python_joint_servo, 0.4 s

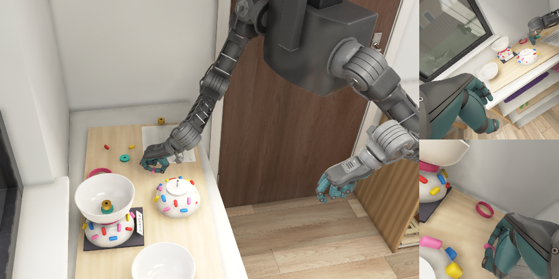R joints 17 11 -40 90 -24 -95 83, 526 -167 54, 4 -10 -99, 65 -76 10, 1, tips 18 34 106, 18 57 108, 6 44 67, -10 42 60. L joints -36 39 56 139 79 -87 -18, 310 425 313, 0 0 -100, -91 42 0, 40, tips 15 -19 125, 23 -74 125, 6 -74 125, -10 -40 66. Torso joints 458. Base. Camera 1119 884 1183, -49 -60 -63, -80 60 4
right.servo_j([0.303, 0.195, -0.694, 1.562, -0.411, -1.658, 1.457])
right.gripper.move(0.001)
right.move_thumb(0.018, 0.034, 0.106)
right.move_index(0.018, 0.057, 0.108)
right.move_middle(0.006, 0.044, 0.067)
right.move_ring(-0.010, 0.042, 0.060)
left.servo_j([-0.624, 0.683, 0.974, 2.420, 1.375, -1.525, -0.311])
left.gripper.move(0.040)
left.move_thumb(0.015, -0.019, 0.125)
left.move_index(0.023, -0.074, 0.125)
left.move_middle(0.006, -0.074, 0.125)
left.move_ring(-0.010, -0.040, 0.066)
torso.move(0.458)
base.move(0.000, 0.000, 0.000)

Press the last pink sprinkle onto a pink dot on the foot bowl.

right.servo_j([0.298, 0.280, -0.938, 1.705, -0.549, -1.654, 1.288])
right.gripper.move(0.000)
right.move_thumb(0.018, 0.035, 0.106)
right.move_index(0.018, 0.055, 0.107)
right.move_middle(0.007, 0.044, 0.071)
right.move_ring(-0.010, 0.041, 0.063)
left.move_thumb(0.015, -0.019, 0.124)
left.move_middle(0.006, -0.075, 0.125)
